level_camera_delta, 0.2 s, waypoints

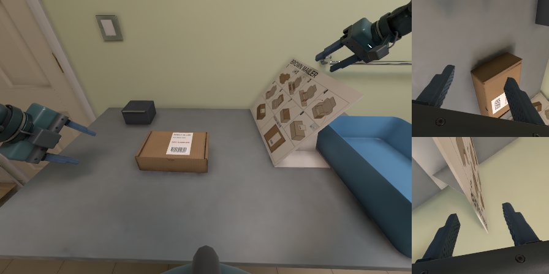R 394 125 559, -35 68 65, -88 -47 1, 60. L -324 273 314, 25 82 52, 39 -57 72, 70. Base. Head 0 38. Camera 421, 0 61 79, 100 0 0

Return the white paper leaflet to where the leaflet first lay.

R488529500500499500500 L500500500 B500500500
